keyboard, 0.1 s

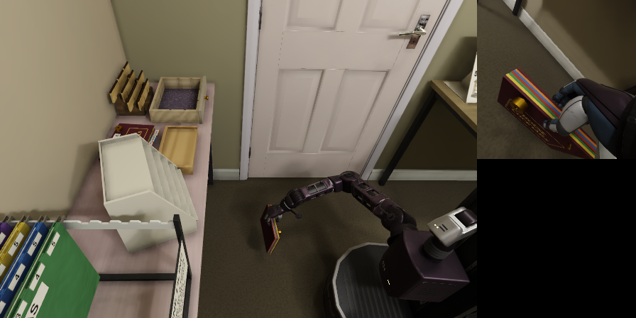R 204 1220 780, -7 100 -1, -98 -7 -18, 23, tips 14 17 105, 21 53 106, 5 52 105, -8 36 47, -18 35 43. Base. Camera 1466, 2 70 71, 100 -3 0

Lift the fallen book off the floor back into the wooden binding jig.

> r7 x15
